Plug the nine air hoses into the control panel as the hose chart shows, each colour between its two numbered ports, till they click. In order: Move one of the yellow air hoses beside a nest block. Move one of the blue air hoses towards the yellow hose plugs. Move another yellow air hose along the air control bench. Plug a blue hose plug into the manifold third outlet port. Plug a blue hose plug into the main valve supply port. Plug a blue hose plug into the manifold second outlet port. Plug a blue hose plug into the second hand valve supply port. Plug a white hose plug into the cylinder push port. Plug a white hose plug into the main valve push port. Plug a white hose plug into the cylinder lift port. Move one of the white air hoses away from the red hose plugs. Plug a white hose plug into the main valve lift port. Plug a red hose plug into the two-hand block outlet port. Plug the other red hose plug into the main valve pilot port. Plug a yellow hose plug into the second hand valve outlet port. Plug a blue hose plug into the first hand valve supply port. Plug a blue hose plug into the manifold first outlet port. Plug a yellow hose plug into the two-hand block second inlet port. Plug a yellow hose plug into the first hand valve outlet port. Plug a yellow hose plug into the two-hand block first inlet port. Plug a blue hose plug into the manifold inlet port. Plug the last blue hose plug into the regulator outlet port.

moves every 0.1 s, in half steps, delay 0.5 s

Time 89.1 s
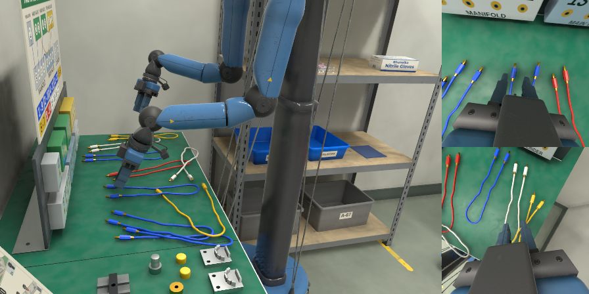C523 R423619606474590465418498557024e515568602 L433639490458590493483500599033e535568499

L496514498502500496491
L491528495501500492500
L489534493501500492500
L491536495501500494500
L492532496500500497500
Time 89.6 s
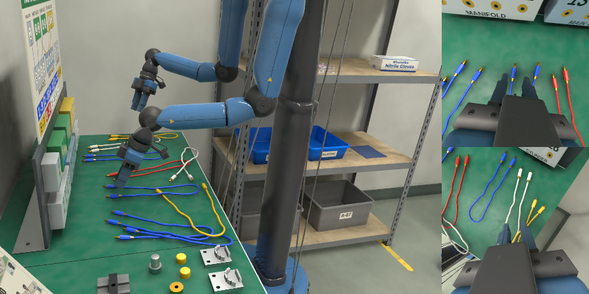C523 R421618606476589461414500552024e511568603 L433639490458590493483500599033e535568499

L494524499
L497514500
hold
hold
L503498500500500500476
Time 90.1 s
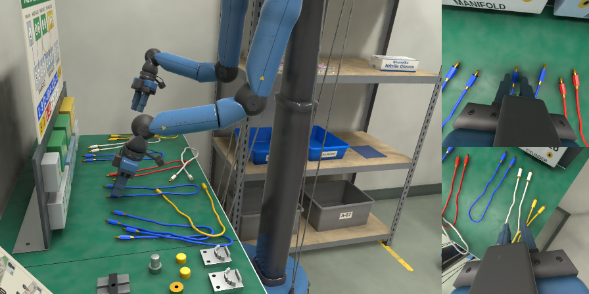C523 R421618606476589461414500552024e511568603 L430647488463593493483500599024e528567499

hold
R500500500 L500500500
hold
hold
hold
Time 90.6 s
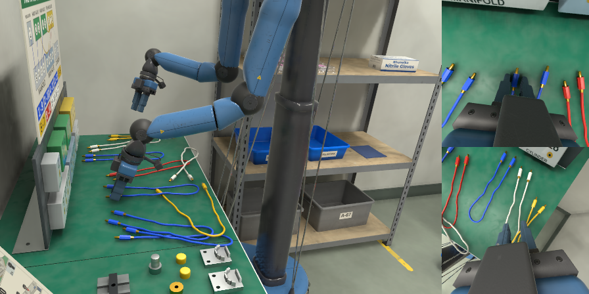C523 R421618606476589461415500552024e511568603 L430650488463593494483500599024e525567498

L500496500
L500478500
L496458501500498500500
L483434501500492503500
L466420499498486507500
L441446493498484507500
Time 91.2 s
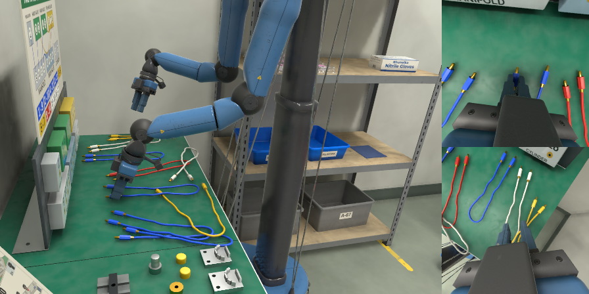C523 R421618606476589461415500552024e511568603 L430650488463593494483500599011e526567498

L422482485499486506500
L421508481
L435518480
L460512486
L482502494
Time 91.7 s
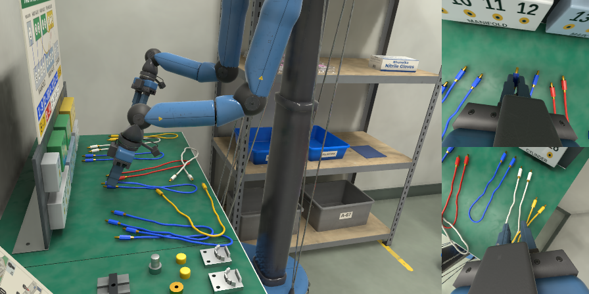C523 R421618606476589461414500552024e511568603 L426636488461592491477500597011e527567499

hold
hold
hold
hold
hold
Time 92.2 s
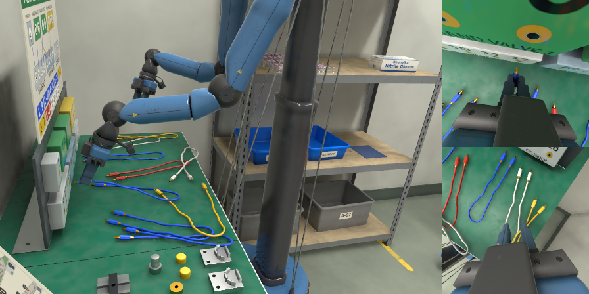C523 R421618606476589461415500552024e511568603 L408637484460591488471500596011e509562497

hold
L497500500499498498500
L496500498500496497500
L494500499502496496500
L496502501502496496500
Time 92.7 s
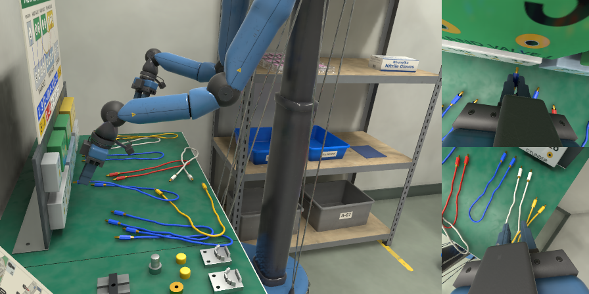C523 R421618606476589461415500552024e511568603 L408636484460591488471500596011e508561497

L494502499500498497500
hold
L495500497
L493500498
L490498497
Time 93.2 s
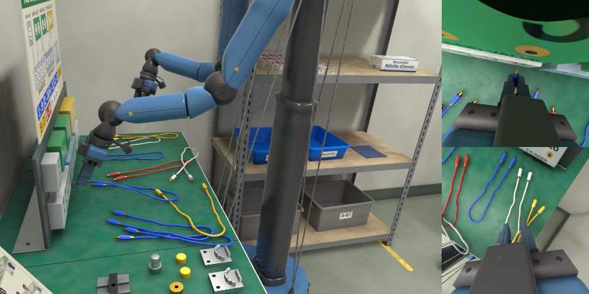C523 R421618606476589461415500552024e511568603 L407637484462592488469500595011e505560497

L486498496
L481498495
L474496493
L470496491499500506500
L464494490
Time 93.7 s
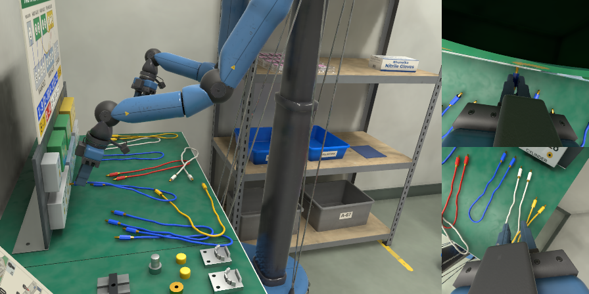C523 R421618606476589461414500552024e511568603 L405637483463592487468500595011e503559497

L460492488497500510500
L456490486
L453488486497500512500
L453488486
L464488490
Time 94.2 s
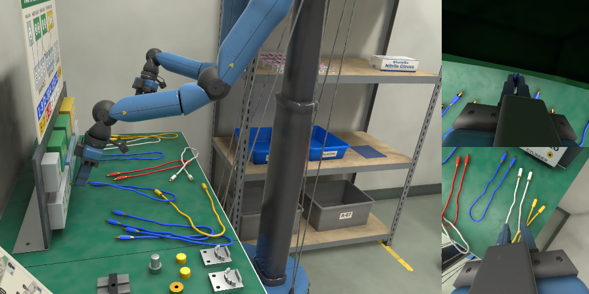C523 R422617606476589461414500552024e511568603 L405638483466593488469500595011e500557496

L474488493497500510500
L481490495
L485492497
L486494498498500507500
hold
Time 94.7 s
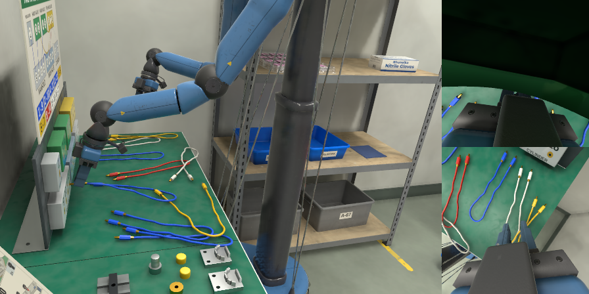C523 R422617606476589461414500552024e511568603 L404638483466593489469500595011e498556496

hold
L504492502
L523494507
L560510514500502503500
L579514516500506503500
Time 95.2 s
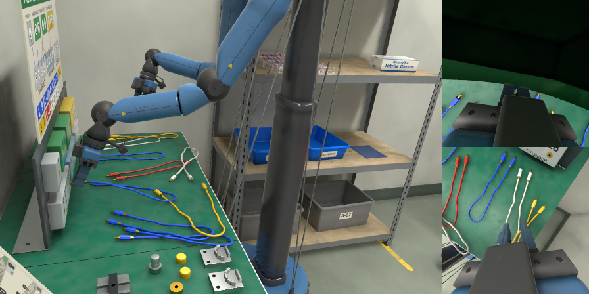C523 R421618606476589461415500552024e511568603 L404638483465593488469500595011e500558496

L578524512498508501500
L563532506500510500500
L538536503500508500500
L516536500
L504532499
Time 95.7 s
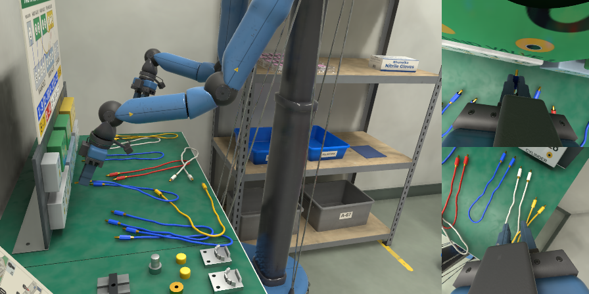C523 R421618606476589461415500552024e511568603 L410638484462592488469500595011e509562497

L503526500500500500513
L503514500
hold
L500498500
hold
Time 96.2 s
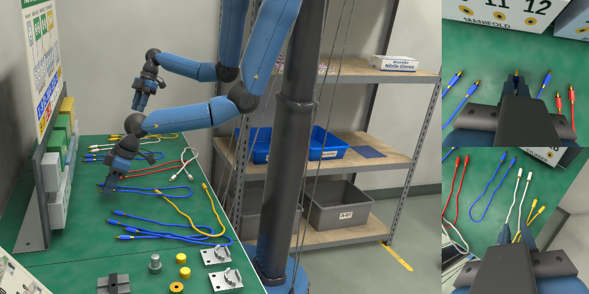C523 R422618606476589461415500552024e511568603 L424646486461591490476500597011e522566498

hold
L500498500
L501482502
L504466502500500500510
L512456503
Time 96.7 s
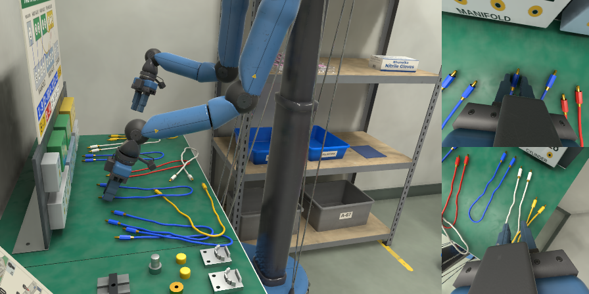C523 R421618606476589461414500552024e511568603 L424650486461591490476500597024e521566498

L518456503
L512470503
L504486502
hold
hold
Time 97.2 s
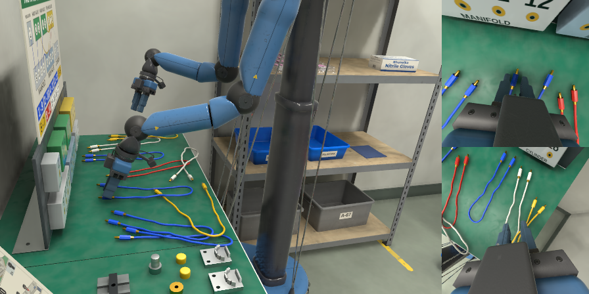C523 R421618606476589461415500552024e511568603 L424646486461591490476500597024e523566498

hold
hold
hold
L500498500
Re500510500 Le503512500
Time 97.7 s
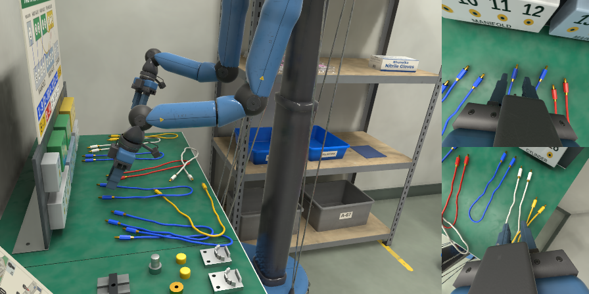C523 R421618606476589461415500552024e511568603 L427639487461591490476500597034e528567499

R500498500e500520500 L500498500e506522501
Re498526501 Le507528499
Re496530501 Le506530501
Re496534501 Le506534501
Re494538502 Le506538501
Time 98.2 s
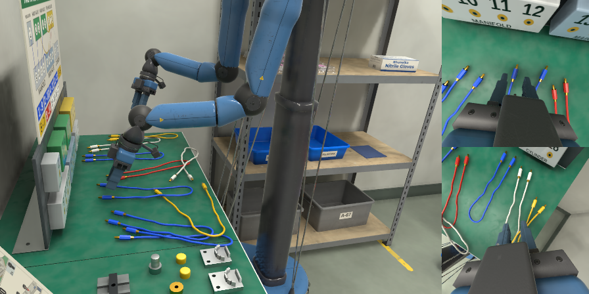C523 R421618606476589461415500552024e511568603 L427639487461591490476500597034e528567499

Re494540502 Le504540499
Re492540503 Le503540500
Re490538503 Le502540499
R500500500e490536503 Le500536500
Re491532502 Le500534500
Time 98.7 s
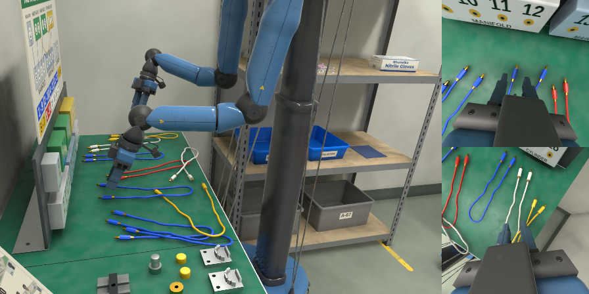C523 R421618606476589461415500552024e510576604 L427639487461591490476500597034e529575499

Re492528503 L500500500e500528500
Re494522502 Le500524500
R500502500
Re497510500 L500502500e500510500
hold
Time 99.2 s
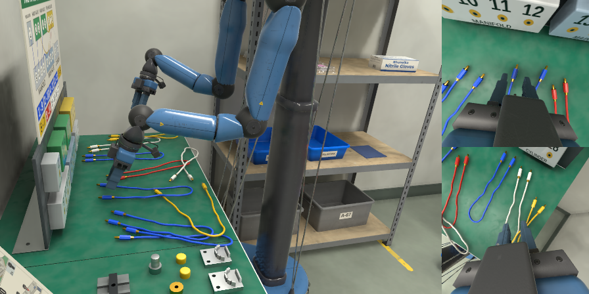C523 R421618606476589461415500552024e508586604 L427639487461591490476500597034e530586499

L500500500
hold
R500500500
hold
L499506498501504502490
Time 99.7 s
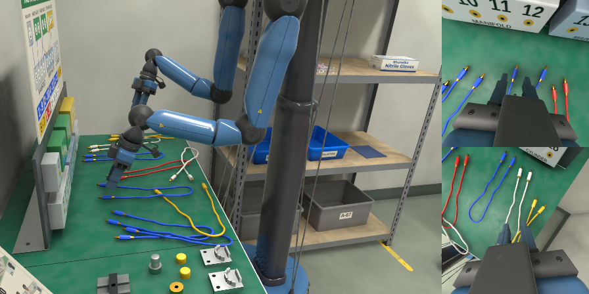C523 R421618606476589461415500552024e507592605 L427639487461591490476500597034e530591499

L498516497501508502500
L495528497500512500500
L490536497500514500500
L490538497500512500500
L490534497
L494524499500502500500
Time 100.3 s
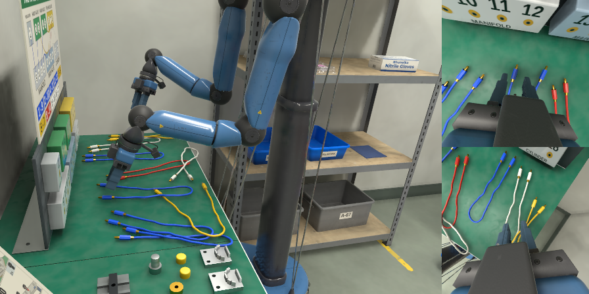C523 R421618606476589461415500552024e507592605 L427639487460591491477500597034e530591499

L500510500
L500502500
hold
L500500500500500500476
hold
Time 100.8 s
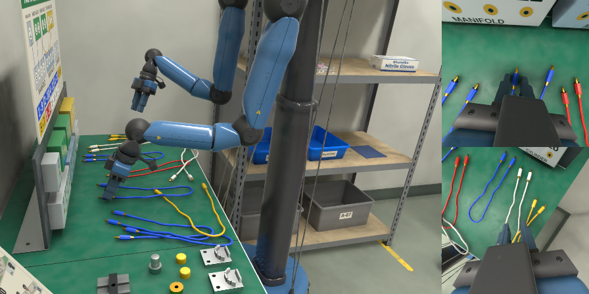C523 R421618606476589461415500552024e507592605 L424649486459591495487500599024e528591498

hold
hold
hold
hold
hold
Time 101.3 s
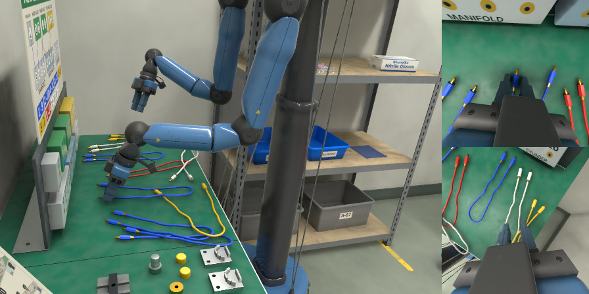C523 R421618606476589461415500552024e507592605 L424650486459591495487500599024e527591498

hold
L500492500
L500474500
L497448502500494500500
L493424508501486502500
L479428506500480503500
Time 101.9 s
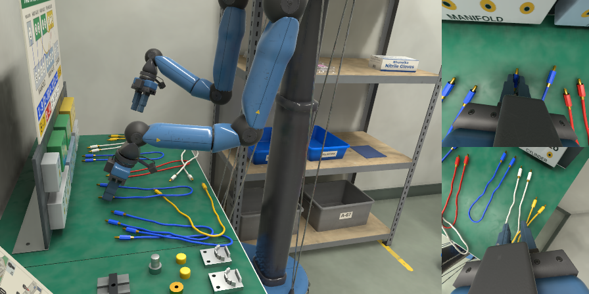C523 R421618606476589461415500552024e507592605 L424650486460591495487500599011e527591498

L453462499498480501500
L434494491500486500500
L434512484500492500500
L448516483
L471508490
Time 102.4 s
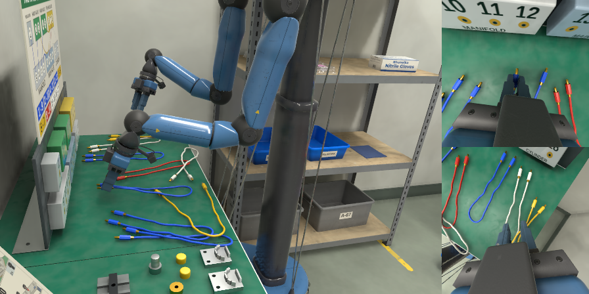C523 R421618606476589461414500552024e507592605 L424639487459591493482499598011e527591498

L489500496
hold
hold
hold
hold
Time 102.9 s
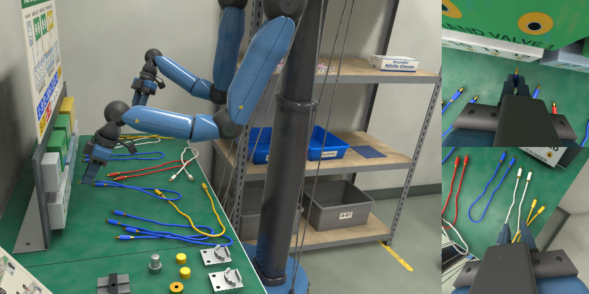C523 R421618606476589461415500552024e507592605 L409637484460591488471500596011e512587497

L496498501
L493494501
L489494499
L488498497
L486500496502498499500
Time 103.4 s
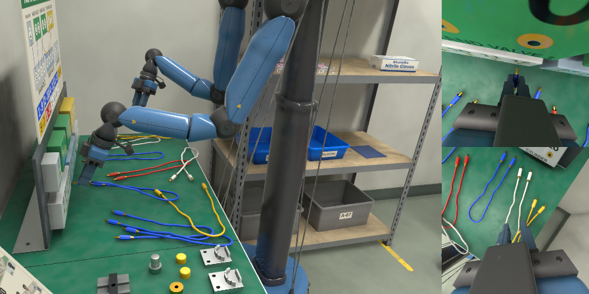C523 R421618606476589461415500552024e507592605 L407637484460591488471500596011e511586497

L489500496
L486498496
L483496495500500503500
L481496495498500504500
L481494495
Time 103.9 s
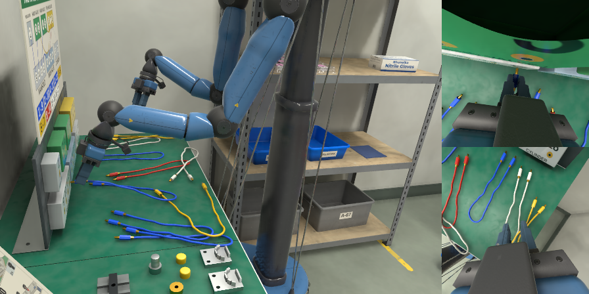C523 R421618606476589461415500552024e507592605 L405636483460591488471500596011e508585497

L477494493
L474494493498502507500
L474494493
L479492493
L486494496
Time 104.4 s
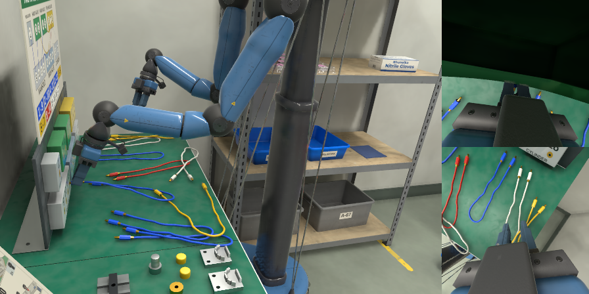C523 R421618606476589461414500552024e507592605 L403637483461591488470500595011e505584497

L494494499499500506500
L501496502
L505496503500500503500
hold
hold
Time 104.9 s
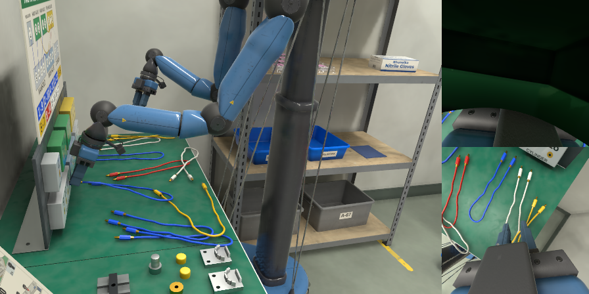C523 R422618606476589461414500552024e507592605 L402637482461591488471500596011e504583496

L505496503500500500512
hold
hold
hold
hold
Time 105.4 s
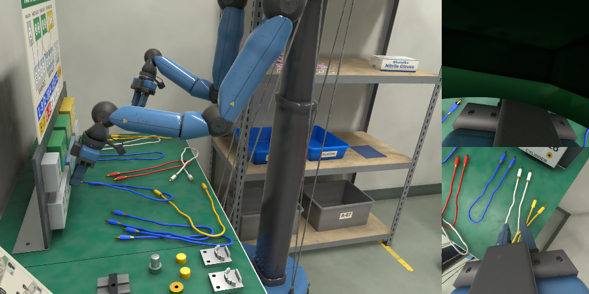C523 R421618605476589461415500552024e506592605 L402637482460591488471500596011e505584497

hold
L502498499
L508486501
L521470507
L544458516
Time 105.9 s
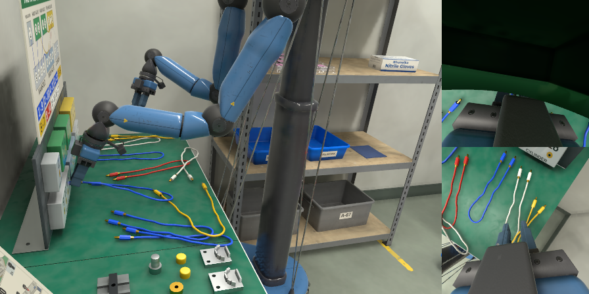C523 R421618606476589461415500552024e507592605 L402636483460591488470500596023e506584497

L560454527500502500500
L551468551500508500500
L529488572500516500507
L510524574500518500500
L499556567500516500510
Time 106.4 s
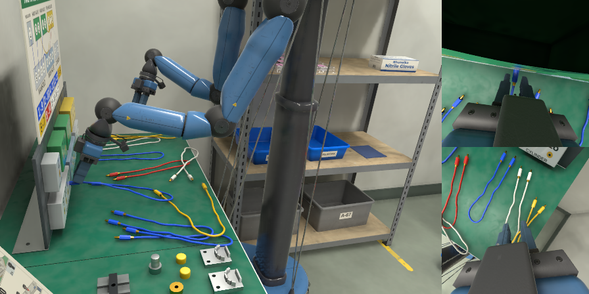C523 R421618606476589461414500552024e507592605 L405633483460591488471500596023e508585497

L497560551500514500500
L499548534500510500500
L499528518
L501512507
hold
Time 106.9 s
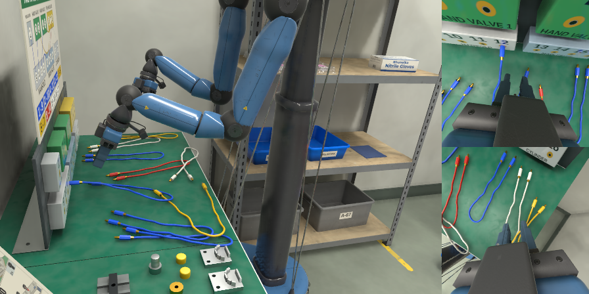C523 R421618606476589461415500552024e507592605 L415628498458591492480500598023e518589501

hold
hold
L494512499500504500490
L489526499500508500500
L486532498500506500500
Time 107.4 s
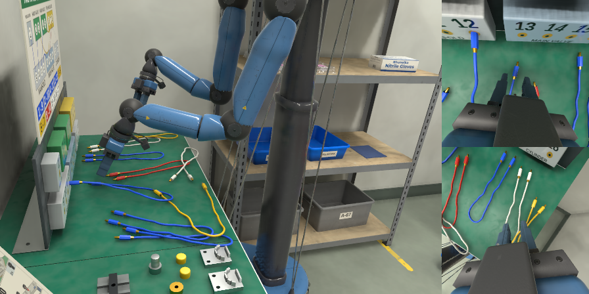C523 R421618606476589461414500552024e507592605 L415639506458591494487500599033e519589502

L486534498501506502500
L489532499
L493526501
hold
L500502500
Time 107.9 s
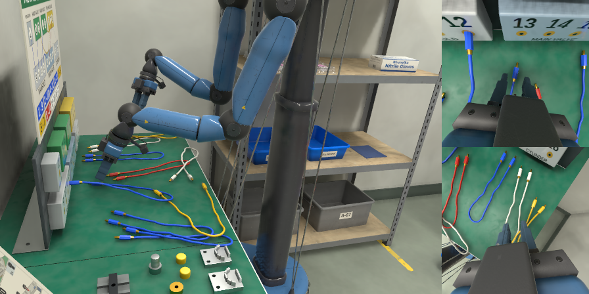C523 R421618606476589461415500552024e507592605 L413643506458591496491500600033e518589502

hold
L500500500500500500476
hold
hold
hold
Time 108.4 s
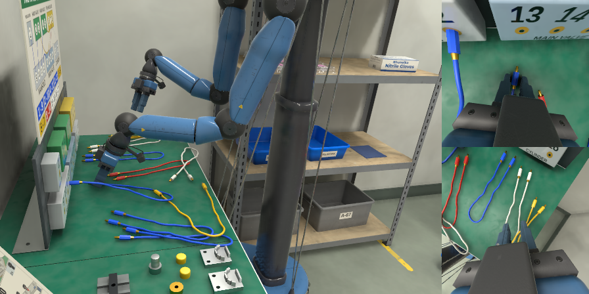C523 R421618606476589461415500552024e507592605 L411650506457590497492500600023e515588502

hold
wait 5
L500496500
L501478502
L504456502500496500500
L511434507499486498500
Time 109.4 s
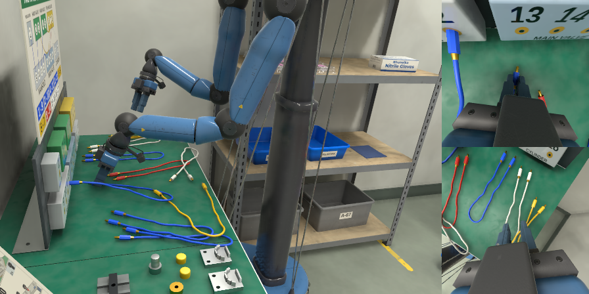C523 R421618606476589461415500552024e507592605 L411650506457590497493500600012e515588502

L514426512499476498500
L497448510502474499500
L474478503502476499500
L451504490500484500500
L444518484
